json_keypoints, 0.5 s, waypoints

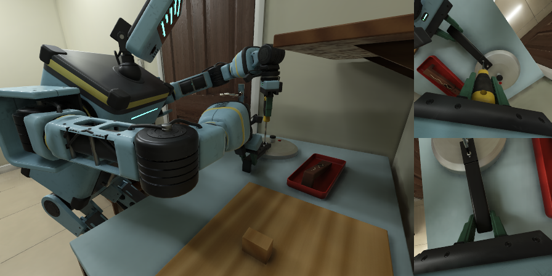R 538 63 41, 20 42 -88, 90 -44 0, 32. L 600 186 195, 1 2 -100, -11 99 1, 33. Base. Camera 530 -571 349, -22 92 -33, 98 22 -3
{"right": {"points": [513.2, 11.9, 146.9, 514.5, 74.1, 41.1, 560.9, 51.6, 41.0]}, "left": {"points": [598.6, 184.1, 314.6, 596.7, 212.2, 195.0, 602.6, 159.9, 194.2]}, "base": [0.0, 0.0, 0.000]}

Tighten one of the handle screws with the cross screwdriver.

{"right": {"points": [512.6, 11.8, 147.3, 528.6, 66.9, 41.4, 546.5, 58.0, 41.4]}, "left": {"points": [598.7, 184.9, 321.2, 591.3, 191.9, 201.2, 607.7, 180.5, 201.2]}, "base": [-0.1, -0.1, 0.000]}
